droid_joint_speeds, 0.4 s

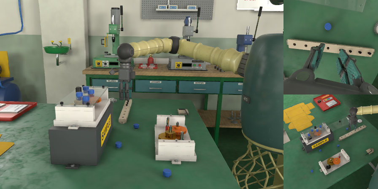R joints 106 52 77 105 100 87 -111, 732 -253 938, -1 0 -100, -30 -95 0, 46. Torso joints 552. Base. Camera 761 1029 1271, -9 -97 -25, -100 9 2

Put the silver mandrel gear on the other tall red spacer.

[-0.05, 0.13, -0.03, -0.33, -0.06, 0.01, -0.65, 0.59, 0.001, 0.000, 0.000, 0.000]
